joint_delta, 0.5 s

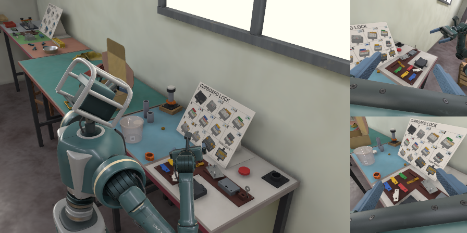R joints 27 42 4 144 -101 74 -7, 383 -135 262, 58 76 -31, 82 -53 22, 110. L joints 3 46 61 134 -58 86 -19, 290 301 324, 59 -79 -16, -80 -58 -12, 110. Torso joints 407. Base. Camera -264 -1075 1024, 46 75 -48, 86 -51 2

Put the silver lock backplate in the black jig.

R512497472475499500483465 B500500500
